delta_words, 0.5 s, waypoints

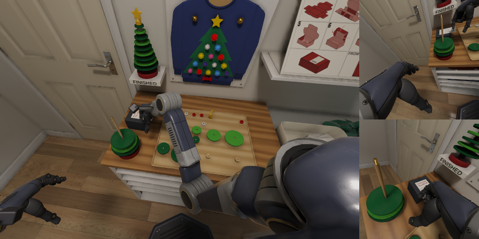R -162 516 408, -31 94 -15, -45 0 89, 41, tips 15 4 125, 15 76 125, 6 43 75, -10 40 66, -21 39 60. L -363 488 100, 24 97 9, 37 0 -93, 96, tips 15 12 123, 21 -106 124, 4 -106 125, -13 -107 122, -28 -104 102. Base. Head -22 50. Camera 655, 0 77 64, 100 0 0

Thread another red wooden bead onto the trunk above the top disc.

R right 106 down 13 away 71 tipnear 1 cw 2 tipleft 1 close 20t500517500i500493500m500500500r500500500l500500500 L right 0
